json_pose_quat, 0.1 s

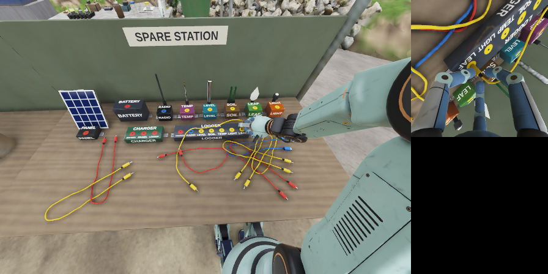R 477 -7 73, 64 35 -69, 60 33 73, 22, tips 0 -18 147, 17 10 147, -17 11 147. Base. Head -3 54. Camera 58 206 581, 58 -3 -81, -5 -100 0
{"arm": {"position": [0.477, -0.007, 0.073], "rotation": [0.203, 0.467, 0.791, 0.341], "gripper": 0.022, "thumb": [0.000, -0.018, 0.147], "index": [0.017, 0.010, 0.147], "middle": [-0.017, 0.011, 0.147]}, "base": [0.000, 0.000, 0.000], "head": [-0.050, 0.949]}

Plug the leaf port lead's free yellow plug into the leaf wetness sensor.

{"arm": {"position": [0.455, -0.018, 0.103], "rotation": [0.192, 0.469, 0.789, 0.347], "gripper": 0.021, "middle": [-0.016, 0.009, 0.146]}, "head": [-0.052, 0.947]}
